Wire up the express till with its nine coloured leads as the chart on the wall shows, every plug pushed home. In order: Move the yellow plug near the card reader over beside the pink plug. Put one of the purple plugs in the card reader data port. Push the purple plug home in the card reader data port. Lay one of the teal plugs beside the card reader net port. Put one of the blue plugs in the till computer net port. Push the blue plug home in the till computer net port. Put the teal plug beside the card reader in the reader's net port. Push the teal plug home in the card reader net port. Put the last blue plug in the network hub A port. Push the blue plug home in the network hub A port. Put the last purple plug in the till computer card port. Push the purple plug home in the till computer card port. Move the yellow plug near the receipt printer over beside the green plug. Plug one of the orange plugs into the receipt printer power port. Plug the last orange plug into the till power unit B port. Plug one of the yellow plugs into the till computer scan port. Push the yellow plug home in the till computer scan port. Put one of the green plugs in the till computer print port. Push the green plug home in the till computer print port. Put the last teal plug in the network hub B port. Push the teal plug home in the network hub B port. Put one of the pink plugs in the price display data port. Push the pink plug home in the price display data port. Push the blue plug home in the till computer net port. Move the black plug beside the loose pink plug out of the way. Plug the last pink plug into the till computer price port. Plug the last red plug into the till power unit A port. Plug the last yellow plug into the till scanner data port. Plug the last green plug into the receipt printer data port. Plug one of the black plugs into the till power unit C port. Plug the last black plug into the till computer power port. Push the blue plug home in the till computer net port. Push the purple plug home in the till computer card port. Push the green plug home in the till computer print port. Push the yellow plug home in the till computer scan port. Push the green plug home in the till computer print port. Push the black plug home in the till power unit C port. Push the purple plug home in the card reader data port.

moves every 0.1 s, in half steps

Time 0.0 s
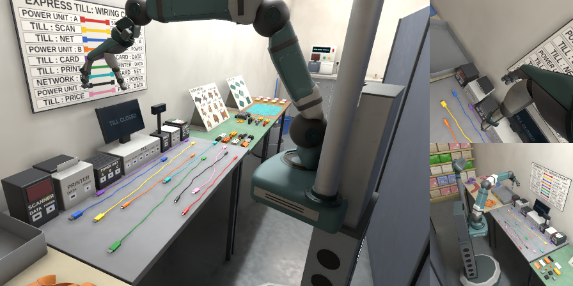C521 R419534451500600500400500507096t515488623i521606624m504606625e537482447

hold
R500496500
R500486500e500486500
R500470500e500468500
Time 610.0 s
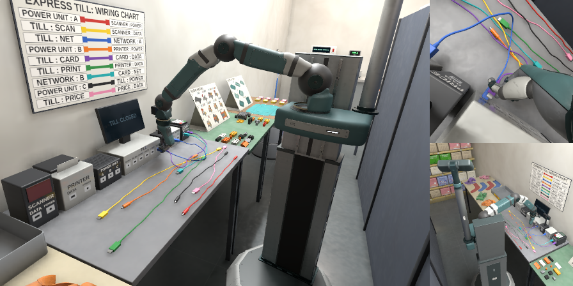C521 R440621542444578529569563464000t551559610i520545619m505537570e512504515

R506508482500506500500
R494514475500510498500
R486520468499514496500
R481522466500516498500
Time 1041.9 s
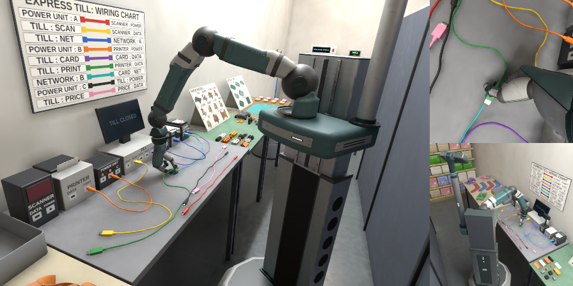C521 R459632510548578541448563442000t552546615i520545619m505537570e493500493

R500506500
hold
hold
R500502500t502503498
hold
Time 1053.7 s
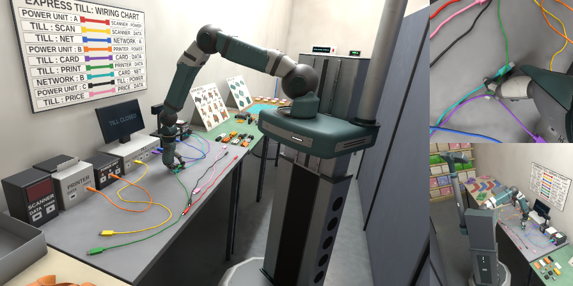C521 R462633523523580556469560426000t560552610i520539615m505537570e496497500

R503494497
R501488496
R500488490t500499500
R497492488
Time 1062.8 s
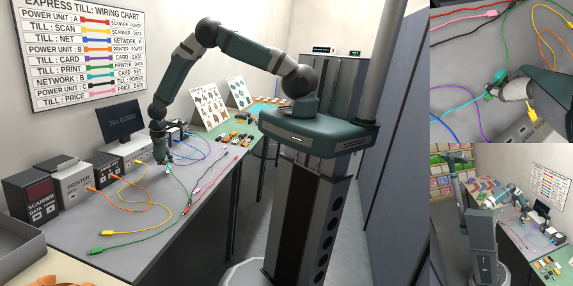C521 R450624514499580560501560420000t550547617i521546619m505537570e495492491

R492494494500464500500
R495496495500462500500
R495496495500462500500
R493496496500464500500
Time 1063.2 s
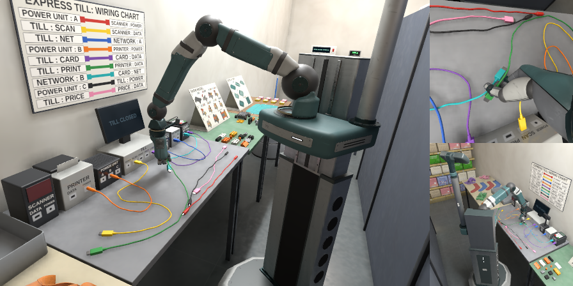C521 R448623513482580558523560424000t550547617i521546619m505537570e496491490

R493496496500464500500
R493496496500462500500
R491498496500462500500
R489500497500464500500
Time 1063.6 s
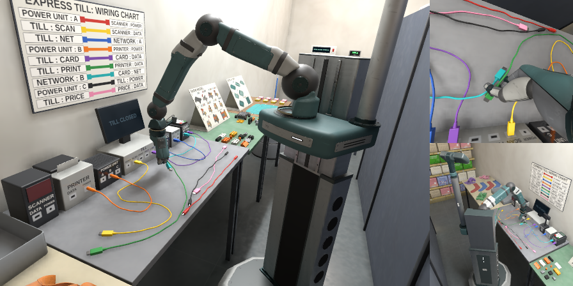C521 R446622511467580551543560433000t550547617i521546619m505537570e496490489

R489500497500464500500
R489500497500462500500
R487498497500462500500
R484496500501464504500
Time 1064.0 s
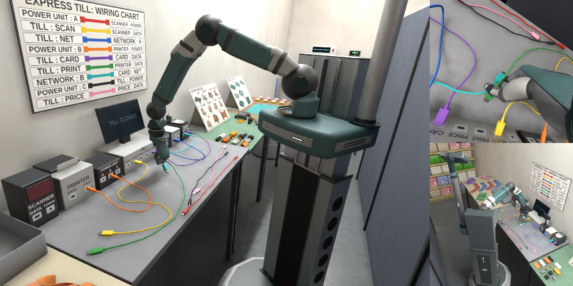C521 R442622510454580540560561448000t550547617i521546619m505537570e496491489

R478494503502466508500
R474490504505472511500
R468490506506478515500
R467500508505484513500
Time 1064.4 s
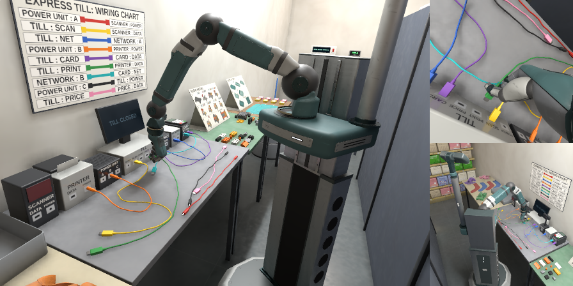C521 R437620511442575532563567461000t549548617i521548620m505537570e496490489

R469514510505488511500
R476524510
R484526508
R493518504
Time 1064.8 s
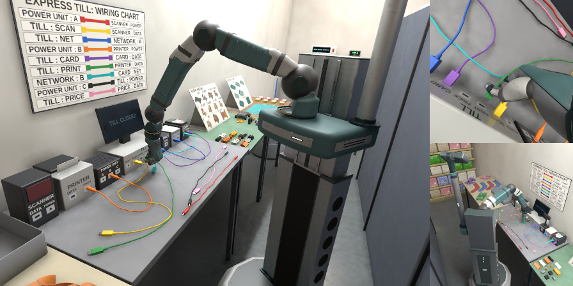C521 R431625513437571531562570465000t549548617i521548620m505537570e494495490

hold
R500500500
hold
Ri499497500
hold
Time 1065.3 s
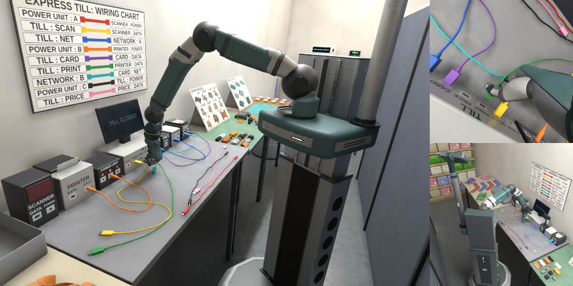C521 R431625513437571531562570465000t549548617i521548620m505537570e494496490

hold
Ri500496498
hold
Ri500497499
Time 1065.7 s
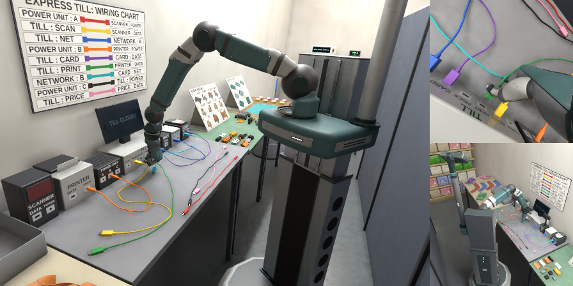C521 R431625513437571531562570465000t548548617i520547621m505537570e494496490

hold
hold
hold
hold
R500500500500500502500
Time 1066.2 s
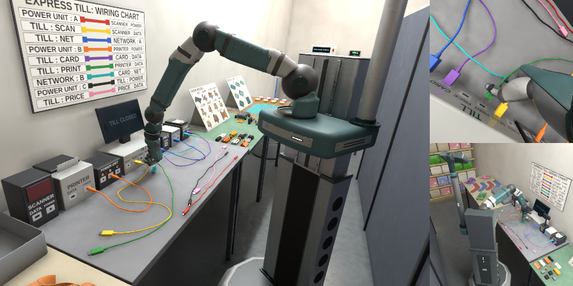C521 R431625513437571531562570465000t548548617i520548621m505537570e494496490

R498500500501500506500
R498500500501500506500
R498500500501500506500
R496500499501500506500
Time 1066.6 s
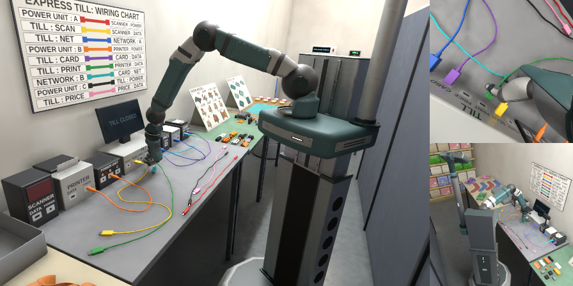C521 R430625513434568531559573466000t548548617i520548621m505537570e494495490

R496500499501500506500
R498500500501500506500
R500500500501498506500
hold
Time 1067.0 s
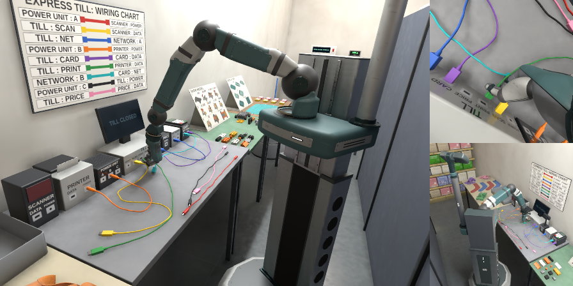C521 R430625513431565532556576467000t548548617i520548621m505537570e494495490

hold
R498496500
R498494500
hold
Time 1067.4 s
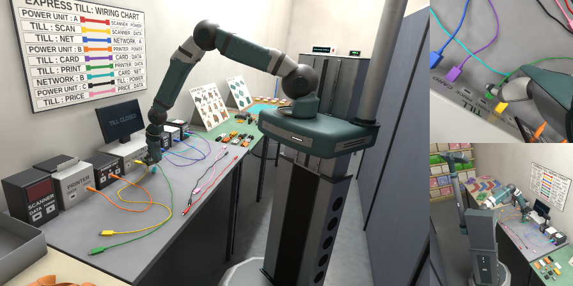C521 R429624513430564532556576468000t548548617i520548621m505537570e494494490

hold
hold
hold
Ri500495497
Ri500494497
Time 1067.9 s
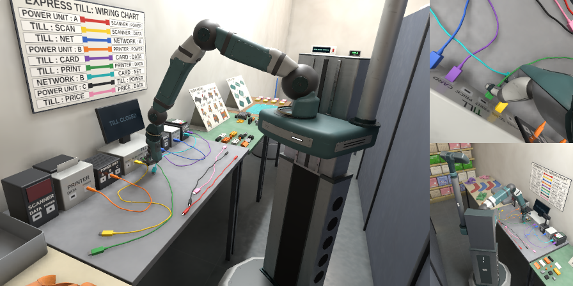C521 R429624513430564532556576467000t548548617i520547621m505537570e494494490

hold
hold
hold
hold
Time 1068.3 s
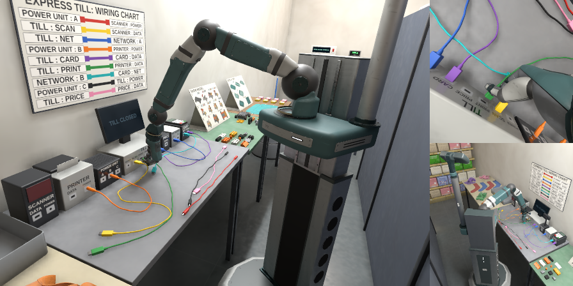C521 R429624513431564532556576467000t548548617i519546620m505537570e494494490

hold
hold
R502500501500498500500
R502500501502496500500
R500500502502494501500
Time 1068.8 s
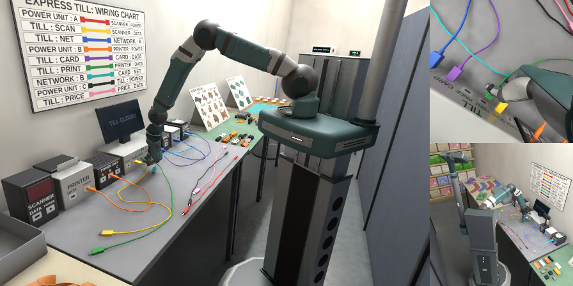C521 R429624514430564531556577469000t548548617i519546620m505537570e494494490

R500500502502494501500
hold
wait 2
Ri500499499
hold
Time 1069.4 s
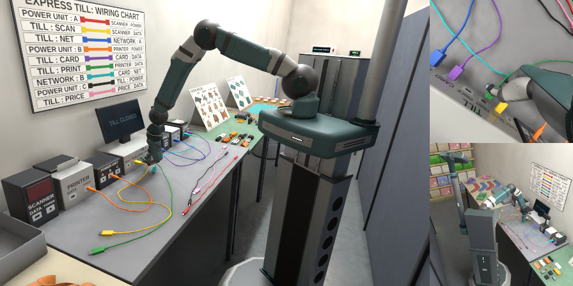C521 R429624514429564530557577471000t548548617i519546620m505537570e494494491

hold
Ri501497499
hold
hold
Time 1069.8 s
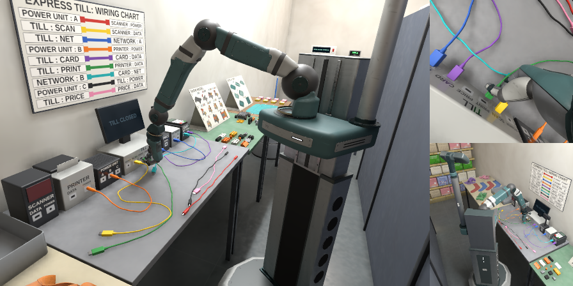C521 R429624514429564530557577471000t548548617i520548621m505537570e494494491

hold
hold
hold
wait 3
Ri500494496
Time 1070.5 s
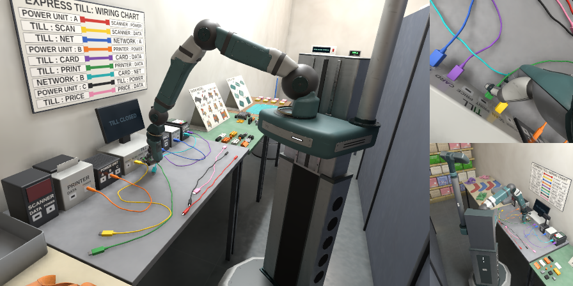C521 R429624514429564530557577471000t549548617i520548621m505537570e494494491

Ri500493496
Ri500492495
Ri499491494
Ri499490494
